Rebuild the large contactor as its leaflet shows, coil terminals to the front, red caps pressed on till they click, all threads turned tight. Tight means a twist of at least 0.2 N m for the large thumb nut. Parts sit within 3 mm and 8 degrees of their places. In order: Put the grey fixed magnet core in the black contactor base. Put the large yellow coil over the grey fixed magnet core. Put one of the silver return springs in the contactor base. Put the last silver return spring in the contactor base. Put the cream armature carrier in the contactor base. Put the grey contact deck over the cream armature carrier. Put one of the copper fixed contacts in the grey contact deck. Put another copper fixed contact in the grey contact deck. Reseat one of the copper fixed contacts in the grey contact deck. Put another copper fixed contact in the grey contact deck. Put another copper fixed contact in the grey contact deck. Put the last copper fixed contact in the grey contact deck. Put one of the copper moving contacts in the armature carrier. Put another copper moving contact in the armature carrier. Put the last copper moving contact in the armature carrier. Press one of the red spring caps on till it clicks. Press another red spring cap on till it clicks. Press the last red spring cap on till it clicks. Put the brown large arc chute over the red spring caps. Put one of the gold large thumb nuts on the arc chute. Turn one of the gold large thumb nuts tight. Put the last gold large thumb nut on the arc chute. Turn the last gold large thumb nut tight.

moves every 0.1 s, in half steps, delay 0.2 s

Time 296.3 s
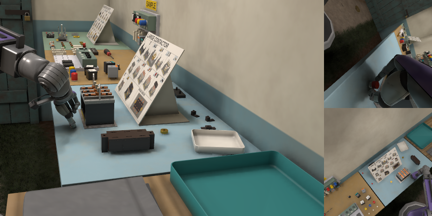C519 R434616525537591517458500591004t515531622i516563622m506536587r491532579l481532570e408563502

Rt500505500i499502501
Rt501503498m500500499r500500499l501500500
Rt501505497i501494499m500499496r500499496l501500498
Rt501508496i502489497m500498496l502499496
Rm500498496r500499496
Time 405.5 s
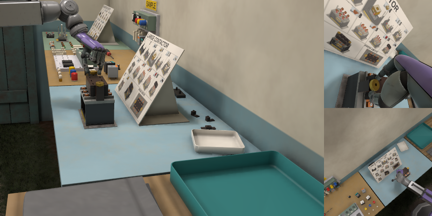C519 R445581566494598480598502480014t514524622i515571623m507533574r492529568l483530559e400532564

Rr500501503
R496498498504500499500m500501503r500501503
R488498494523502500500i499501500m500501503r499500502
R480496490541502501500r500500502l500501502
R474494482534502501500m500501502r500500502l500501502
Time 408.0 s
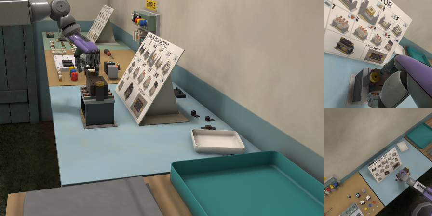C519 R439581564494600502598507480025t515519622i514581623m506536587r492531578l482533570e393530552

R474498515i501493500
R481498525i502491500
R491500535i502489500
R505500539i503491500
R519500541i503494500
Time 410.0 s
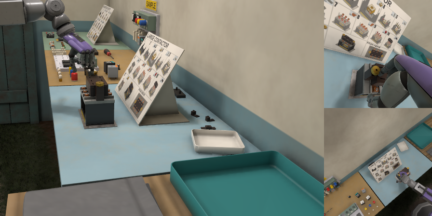C519 R435581565494600501597506479027t515518622i513583622m506536587r492531578l482533570e390531553

R519500541i502494500
R528500519i501501500
R527496502i500505500
R526496488
R522498480i499507500
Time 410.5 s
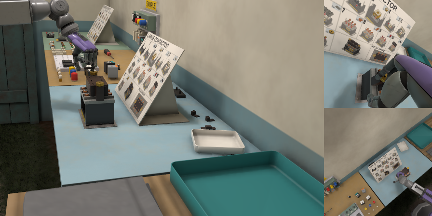C519 R439581572493600501598507480020t515519622i516571623m506536587r492531578l482533570e394531559

R515498471i498509500
R503498465i498509500
R490498465
R481498472i498501500
R475498484i499498500
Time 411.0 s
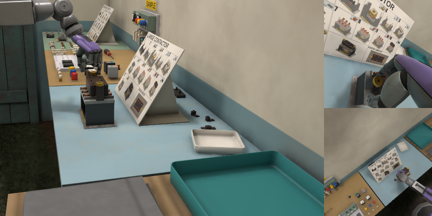C519 R442581567493600501598507480025t515519622i515580623m506536587r492531578l482533570e396531555

R471498495i500496500
R472498507i501495500
R475500517i501494500
R482500526i502491500
R493500533i503490500
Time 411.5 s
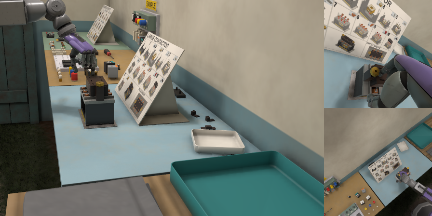C519 R436581565494600501598506479026t515518622i513583622m506536587r492531578l482533570e390531553

R507500538i503492500
R520500535
R527498515i500502500
R527496502i499504500
R518496496i499504500
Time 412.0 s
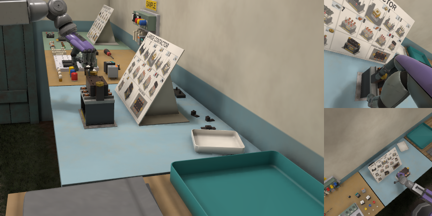C519 R437582572493600501598507479021t515519622i516572622m506536587r492531578l482533570e392531559

R508498497i498507501
Ri498508501
hold
Ri499507500
R502498493
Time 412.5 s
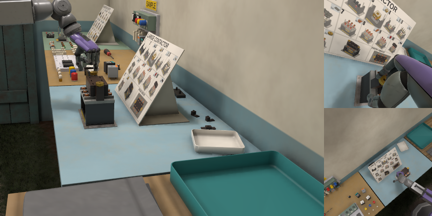C519 R440581572493600501598507480022t515519622i515576623m506536587r492531578l482533570e394531559

R509498485
R514498476
R511500469
R501498469i498502499
R488498471i499498499
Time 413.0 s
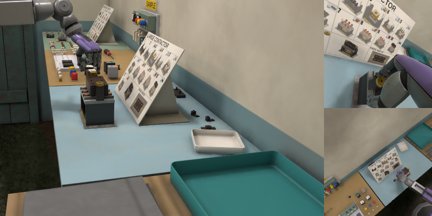C519 R442581569494600501598507480025t515519622i515581623m506536587r492531578l482533570e396531557

R480498478i500497500
R473500485i501496500
R472498497i501496500
R471498508i501494500
R476498518i501491500
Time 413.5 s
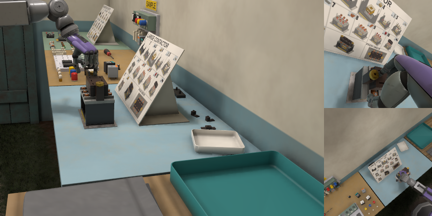C519 R439582564494600501598506480026t515518622i514582623m506536587r492531578l482533570e393531552

R484498528i502490500
R496500534i503490500
R510500538
R522500528
R527498512i499504500
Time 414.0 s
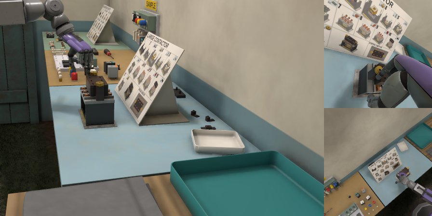C519 R435582570494600501598506479021t515518622i516572622m506536586r492531578l482533570e390531557

R526496498i499506500
R525496486
R520498477i499507501
R512498470i498508501
R503498468i497508500
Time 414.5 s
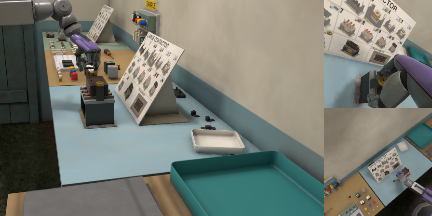C519 R441582571493600501598507480020t515519622i517572622m506536587r492531578l482533570e395531559

R498498478
R497498490i499500499
Ri500497500
Ri501497500
hold
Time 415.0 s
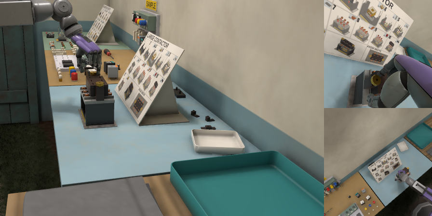C519 R442582566494600501598507480024t515518622i515579623m506536587r492531578l482533570e396531554

R496498495i500497500
R492498493i500497500
R488498491
R487498490i500496500
R485498491
R485498494i500493500
R485498497
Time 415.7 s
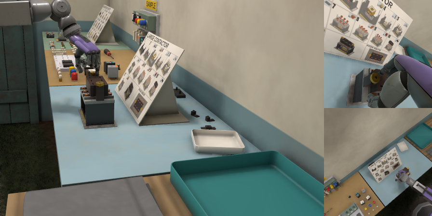C519 R441582565494600501598506480025t515518622i515581623m506536587r492531578l482533570e394531553

R484498499i501492500
R483498501i502491500
R485498504i502490500
R485498507i502489500
R486498511i503489500
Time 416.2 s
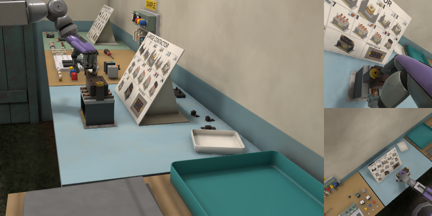C519 R438582564494600501598506479025t515518622i514581623m506536587r492531578l482533570e391531553

R488498514
R492500516i503493499
R495500516i502497500
R498498514i501501500
R500498510i499507501
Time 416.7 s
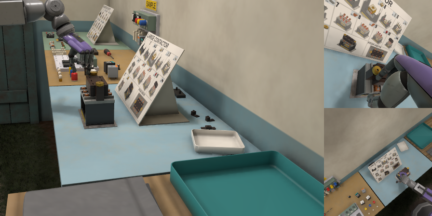C519 R435582567494600501598507479019t515518622i516569622m506536587r492531578l482533570e389531555

R502498509i499507500
R503498508i499506500
R507498509i499507500
R509498508i499508500
R512498506i499509500
